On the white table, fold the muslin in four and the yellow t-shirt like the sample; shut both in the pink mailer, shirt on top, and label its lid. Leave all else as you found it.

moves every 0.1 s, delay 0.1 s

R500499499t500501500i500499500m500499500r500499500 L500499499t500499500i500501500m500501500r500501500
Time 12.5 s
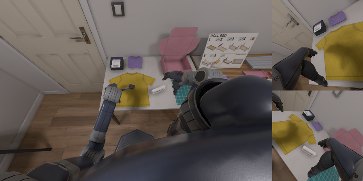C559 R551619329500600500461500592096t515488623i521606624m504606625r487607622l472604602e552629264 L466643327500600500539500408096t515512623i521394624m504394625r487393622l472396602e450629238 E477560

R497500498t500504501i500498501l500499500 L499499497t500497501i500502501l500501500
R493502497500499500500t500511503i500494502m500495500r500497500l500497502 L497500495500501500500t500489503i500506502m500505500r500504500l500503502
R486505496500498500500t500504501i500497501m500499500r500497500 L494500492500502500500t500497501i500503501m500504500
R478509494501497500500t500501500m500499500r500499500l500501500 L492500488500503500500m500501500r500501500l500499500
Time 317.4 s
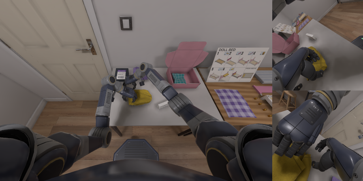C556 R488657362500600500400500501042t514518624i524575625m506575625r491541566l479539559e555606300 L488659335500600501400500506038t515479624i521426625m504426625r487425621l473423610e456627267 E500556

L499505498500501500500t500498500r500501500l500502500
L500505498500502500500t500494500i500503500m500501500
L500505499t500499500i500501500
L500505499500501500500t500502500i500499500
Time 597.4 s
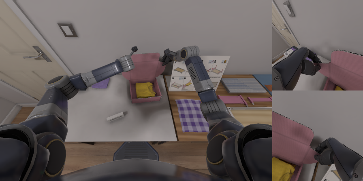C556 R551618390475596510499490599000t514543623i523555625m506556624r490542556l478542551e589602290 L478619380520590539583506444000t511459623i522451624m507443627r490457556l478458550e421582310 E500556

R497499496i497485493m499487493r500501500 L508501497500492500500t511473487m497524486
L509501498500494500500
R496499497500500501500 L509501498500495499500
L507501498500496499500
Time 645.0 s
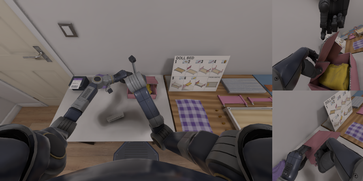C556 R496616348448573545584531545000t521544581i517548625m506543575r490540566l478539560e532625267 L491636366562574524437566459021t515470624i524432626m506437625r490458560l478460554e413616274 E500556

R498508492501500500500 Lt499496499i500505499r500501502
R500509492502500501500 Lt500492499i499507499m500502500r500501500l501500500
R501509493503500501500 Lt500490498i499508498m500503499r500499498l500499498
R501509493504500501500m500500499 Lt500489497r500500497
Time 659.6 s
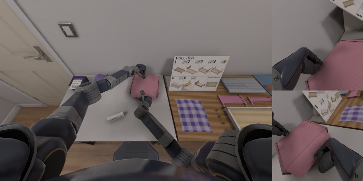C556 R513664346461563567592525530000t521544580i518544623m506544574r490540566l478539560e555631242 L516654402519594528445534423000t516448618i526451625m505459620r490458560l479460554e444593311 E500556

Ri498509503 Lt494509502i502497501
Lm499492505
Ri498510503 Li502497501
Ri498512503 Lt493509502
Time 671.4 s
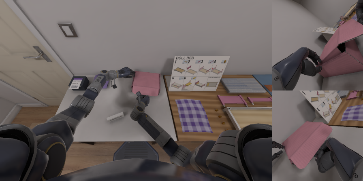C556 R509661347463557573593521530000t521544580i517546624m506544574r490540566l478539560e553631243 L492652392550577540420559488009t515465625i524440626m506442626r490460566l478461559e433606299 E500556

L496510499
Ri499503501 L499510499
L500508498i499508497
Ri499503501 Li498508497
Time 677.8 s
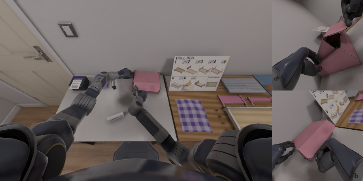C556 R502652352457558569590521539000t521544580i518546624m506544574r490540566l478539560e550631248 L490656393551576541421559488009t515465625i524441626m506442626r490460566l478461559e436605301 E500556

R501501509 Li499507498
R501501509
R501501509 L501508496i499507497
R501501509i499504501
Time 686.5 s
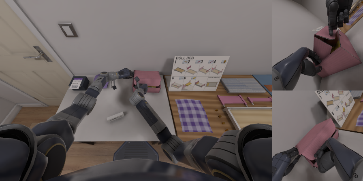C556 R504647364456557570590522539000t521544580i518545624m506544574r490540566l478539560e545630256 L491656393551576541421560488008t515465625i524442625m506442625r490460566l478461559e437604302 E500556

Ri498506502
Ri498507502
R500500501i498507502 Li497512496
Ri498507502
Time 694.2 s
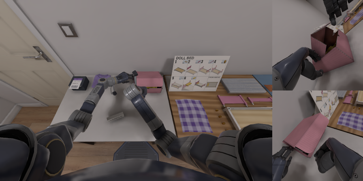C556 R502643349463577552593532519000t521544580i518546624m506544574r490540566l478539560e538628260 L488657384548575546425562478034t515478625i524430626m506428626r490460566l478461559e430617284 E500556

hold
L501500499
Li500499500
hold
Li500499500
L501503499i500499500
L501505499
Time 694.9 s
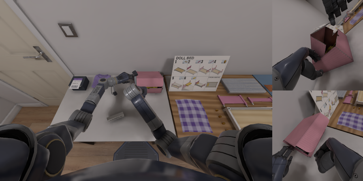C556 R502643349463577552593532519000t521544580i518546624m506544574r490540566l478539560e538628260 L488657384548574546425562478035t515478625i524429625m506428626r490460566l478461559e431617284 E500556

L501505499
L502505499
L502505500
L503506500
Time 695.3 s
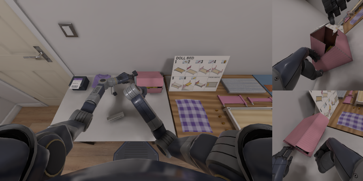C556 R502643350463577552593532519000t521544580i518546624m506544574r490540566l478539560e538628260 L488658384549574547425563478036t515478625i524426625m506428626r490460566l478461559e431617285 E500556

L503506499i500503499
Li500504499
L502506499i500505499
L502507499
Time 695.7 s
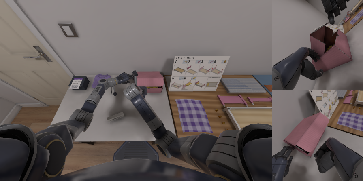C556 R502643350463577552593532519000t521544580i518546624m506544574r490540566l478539560e538628260 L488658385549574547426563478037t515478625i524425625m506428626r490460566l478461559e432617285 E500556

Li500506500
Li500507500
Li500508500
Li500509500
hold
R501498500 Li500509499
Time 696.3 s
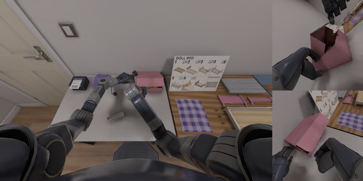C556 R502643350463577552593532519000t521544580i518546624m506544574r490540566l478539560e538628261 L488658385550573547426564479037t515478625i523425626m506428626r490460566l478461559e432617286 E500556

R502497500 Li500510499
R503495500 Li500510498
R503494499 Li500510498
R503492499501500501500 Li500510498
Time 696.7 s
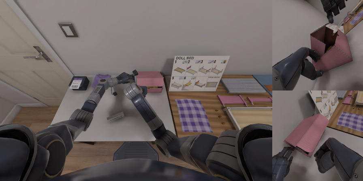C556 R503642350463577552593532519000t521544580i518546624m506544574r490540566l478539560e538628261 L488658385550573547426564479036t515478625i523426626m506428626r490460566l478461559e432617286 E500556

R504491500 Li500511498
R505492500 L501507498
R504494501
R504495505 Li500511498
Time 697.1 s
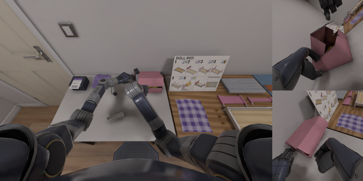C556 R504638350462576553592533519000t521544580i518546624m506544574r490540566l478539560e538628261 L488658385550573547426564479036t515478625i524427626m506428626r490460566l478461559e432617286 E500556

R505495508 Li500511498
R505496509 Li500512498
R504497510
R502500508
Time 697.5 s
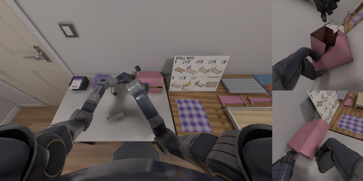C556 R506637353462576553592533519000t521544580i518546624m506544574r490540566l478539560e537627263 L488658385549573547426564478036t515478625i524427626m506428626r490460566l478461559e432617285 E500556

R501504506
R500507504 Li499513498
R500510503
R501511504 Li499513497
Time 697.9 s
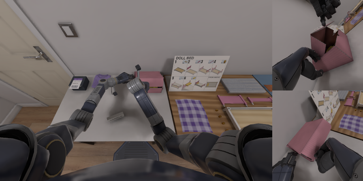C556 R506639356462576553592533519000t521544580i518545624m506544574r490540566l478539560e536627264 L488658385549573547426564478036t515478625i524427626m506428626r490460566l478461559e432617285 E500556

R501509505
R501508505
R500508506
R500508507
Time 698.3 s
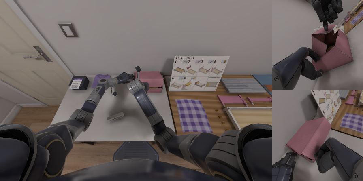C556 R506643358462576553592533519000t521544580i518545623m506544574r490540566l478539560e536627264 L488658385549573547426564478035t515478625i524428625m506428626r490460566l478461559e432617286 E500556

R501507507i499504501
R501507507
R500506507
R500505507
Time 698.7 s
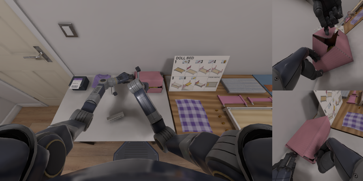C556 R506646361462576552592533519000t521544580i518545623m506544574r490540566l478539560e536627265 L489658385549573547426564478035t515478625i524428625m506428626r490460566l478461559e432617286 E500556

R501504506i499505502
R501503504
R500502502
Ri499506502
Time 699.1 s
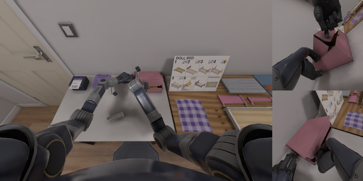C556 R506647363462576553592533519000t521544580i518546624m506544574r490540566l478539560e536626266 L489658385549573547426564478035t515478625i524428625m506428626r490460566l478461559e432617286 E500556

Ri499506502 Li500513497
R501500501i499506502
hold
hold
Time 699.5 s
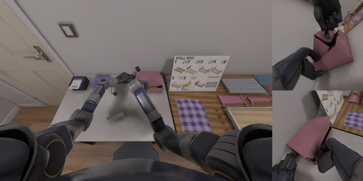C556 R506647363462576553592533519000t521544580i517548625m506544574r490540566l478539560e536626266 L489658385549573547426564478035t515478625i524428625m506428626r490460566l478461559e432617286 E500556

hold
R501501500
R501502501
R502503501
R502503501
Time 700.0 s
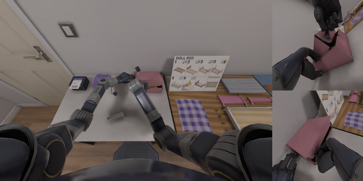C556 R506648363462576553592533520000t521544580i517548625m506544574r490540566l478539560e536626266 L489658385549573547426564478035t515478625i524428625m506428626r490460566l478461559e432617286 E500556

R501504500
R501504500
R501505500 Li499513497
R501505500
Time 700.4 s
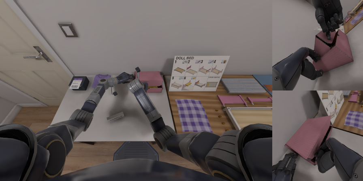C556 R506649363462576553592533519000t521544580i517548625m506544574r490540566l478539560e536626266 L488658385549573547426564478035t515478625i524428625m506428626r490460566l478461559e432617286 E500556

R501504500
R501503500
hold
hold
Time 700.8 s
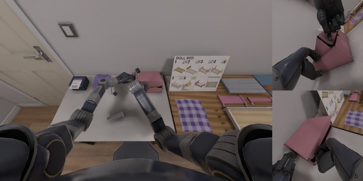C556 R506651363462576553592533519000t521544580i517549625m506544574r490540566l478539560e536626266 L489658385549573547426564478035t515478625i524428625m506428626r490460566l478461559e432617286 E500556

Ri499503501
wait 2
R501501500
R501502500
R501503500i499502501
R501503500
R500503500
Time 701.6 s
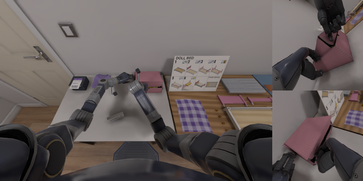C556 R506652363462576553592533519000t521544580i517549625m506544574r490540566l478539560e536627265 L489658385549573547426564478035t515478625i524428625m506428626r490460566l478461559e432617286 E500556

R500504499500500499500
R500504499i499503501
R500504499
R500503500
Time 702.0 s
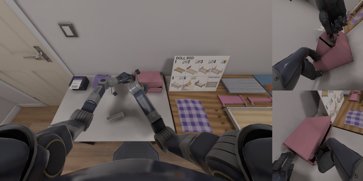C556 R506653363463576553593532519000t521544580i517549625m506544574r490540566l478539560e537627265 L488658385549573547426564478035t515478625i524428625m506428626r490460566l478461559e432617286 E500556

R501503500i500501500
hold
Ri500499500
R500500500i500499500
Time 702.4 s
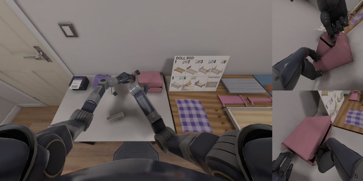C556 R506654363463576553593532519000t521544580i517549625m506544574r490540566l478539560e537627265 L488658385549573547426564478035t515478625i524428625m506428626r490460566l478461559e431617286 E500556

Ri500498500
Ri500499500
R500499499i500501500
R500499497i500501500
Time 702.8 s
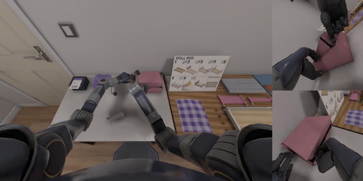C556 R506654363463577553593532519000t521544580i517548625m506544574r490540566l478539560e537627265 L488658385549573547426564478035t515478625i524428625m506428626r490460566l478461559e431617286 E500556

R500500495500500501500
R500499494
R501497493
R502495492
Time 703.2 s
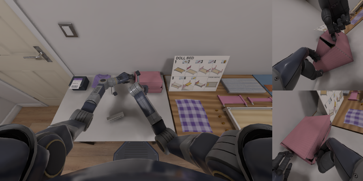C556 R506654361462576552593533519000t521544580i518546624m506544574r490540566l478539560e538627263 L488658385549573547426564478035t515478625i524428625m506428626r490460566l478461559e431617286 E500556

R505493491i500502501
R507490492
R508488496
R509488499
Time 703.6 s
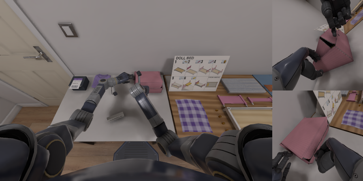C556 R508651357462576553592533519000t521544580i518547624m506544574r490540566l478539560e539628261 L489658385549573547426564478035t515478625i524428625m506428626r490460566l478461559e431617285 E500556

R509487501
R510486501
R510486501
R510487501
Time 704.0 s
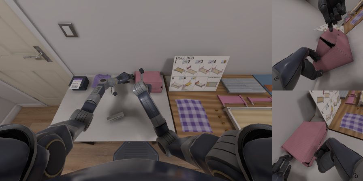C556 R512645357462576552592533519000t521544580i518548625m506544574r490540566l478539560e539628261 L489658385549573547426564478035t515478625i524428625m506428626r490460566l478461559e431617285 E500556

R510489501
R509491502
R508494504
R508496506
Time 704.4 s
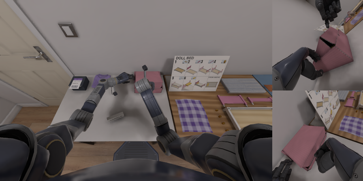C556 R516640358462576553592533519000t521544580i518548625m506544574r490540566l478539560e539628262 L488658385549573547426564478035t515478625i524428625m506428626r490460566l478461559e431617285 E500556

R509497510
R508498514 Li499514497
R508498516
R508497517
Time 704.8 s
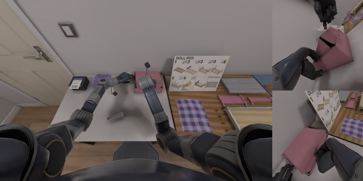C556 R519639362462576552592533519000t521544580i518548625m506544574r490540566l478539560e539627265 L488658385549573547426564478035t515478625i524428625m506428626r490460566l478461559e431617285 E500556

R508498515 L500508498
R507499512
R506501507
R507503502
